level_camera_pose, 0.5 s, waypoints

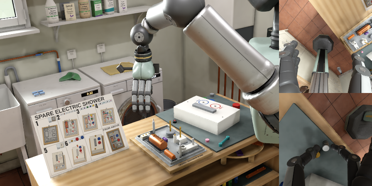R 637 862 1565, -1 100 -5, -10 -5 -99, 25, tips 0 -23 145, 23 102 129, 0 20 147, -23 100 131. L -7 465 1061, 0 100 0, 23 0 97, 126, tips 0 76 145, 23 -74 147, 0 -74 147, -23 -74 147. Base. Camera 903, -2 38 92, 100 6 0
R659715641499600495490495401025t500500500i500500500m500500500r500500500 L498616515500600500523500597126t500500500i500500500m500500500r500500500 B500500500

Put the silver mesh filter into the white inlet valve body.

R659715641499600495490495401000t500512497i500498502m500482495r500501499
